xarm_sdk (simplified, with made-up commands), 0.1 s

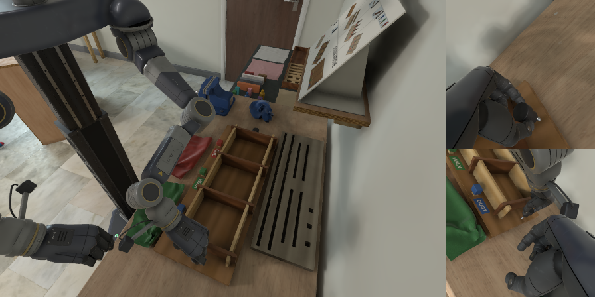R 393 -234 162, 4 4 -100, 67 74 5, 22, tips 15 21 124, 15 73 126, 6 43 74, -10 41 66, -22 39 59. L 570 -87 74, 12 2 -99, -98 -12 -12, 13, tips 15 -27 124, 15 -66 125, 6 -45 63, -10 -43 56, -22 -41 51. Base. Camera 738 -192 720, -41 54 -74, 79 62 1
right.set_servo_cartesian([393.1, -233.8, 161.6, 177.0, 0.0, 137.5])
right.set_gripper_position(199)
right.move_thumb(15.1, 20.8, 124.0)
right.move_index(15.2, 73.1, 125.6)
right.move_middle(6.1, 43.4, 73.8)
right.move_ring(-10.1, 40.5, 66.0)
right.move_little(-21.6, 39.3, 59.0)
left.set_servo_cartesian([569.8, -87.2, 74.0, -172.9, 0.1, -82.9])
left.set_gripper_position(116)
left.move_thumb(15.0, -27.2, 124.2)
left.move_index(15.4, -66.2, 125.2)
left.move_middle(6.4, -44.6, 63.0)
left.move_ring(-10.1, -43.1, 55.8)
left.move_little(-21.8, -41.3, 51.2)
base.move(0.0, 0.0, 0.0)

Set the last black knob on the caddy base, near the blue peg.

right.set_servo_cartesian([393.1, -233.9, 161.6, 177.0, 0.1, 137.5])
right.set_gripper_position(202)
right.move_thumb(15.2, 20.7, 124.0)
right.move_index(15.1, 73.6, 125.5)
right.move_middle(6.0, 43.5, 74.0)
right.move_ring(-10.1, 40.5, 66.1)
right.move_little(-21.4, 39.3, 59.0)
left.set_servo_cartesian([569.9, -87.9, 71.2, -172.8, 0.6, -82.9])
left.set_gripper_position(0)
left.move_thumb(16.1, -41.6, 120.4)
left.move_index(17.2, -53.1, 121.4)
left.move_middle(6.4, -44.7, 63.0)
left.move_ring(-10.3, -43.4, 55.5)
left.move_little(-21.4, -41.3, 51.2)
base.move(0.0, -0.1, 0.0)
